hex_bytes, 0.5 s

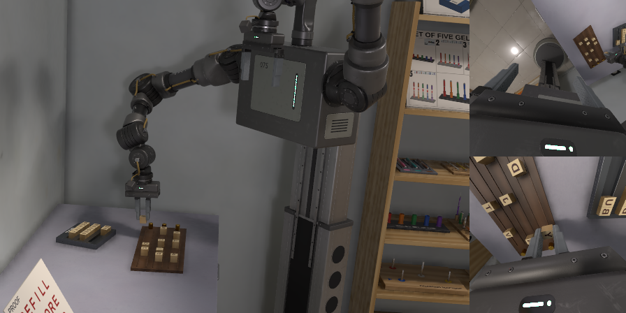R -253 727 1987, 6 100 0, -100 6 7, 21. L 82 184 1609, 0 100 0, -63 0 77, 110. Camera 1562, 2 24 97, 100 -8 0

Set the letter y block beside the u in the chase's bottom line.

A07CA67C48CB825994FFF800800800800800800000
